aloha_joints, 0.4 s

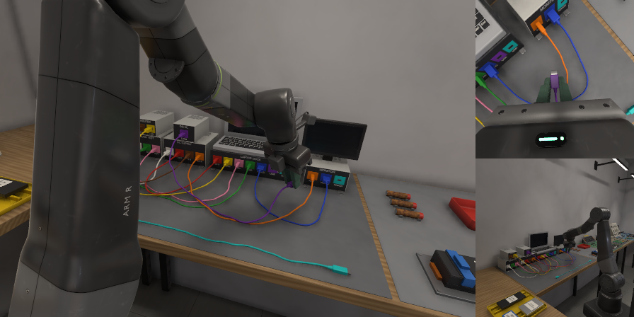R joints -5 25 88 -15 44 32, 612 -55 78, 41 -14 -90, -32 -95 0, 16. Torso joints 312. Base. Camera 27 -227 392, 79 46 -40, 53 -85 6
[-0.087, 0.440, 1.538, -0.259, 0.764, 0.567, 0.14, 0.312, 0.000, 0.000, 0.000]

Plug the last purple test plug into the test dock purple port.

[-0.134, 0.474, 1.453, -0.103, 0.767, 0.225, 0.00, 0.312, 0.000, 0.000, 0.000]
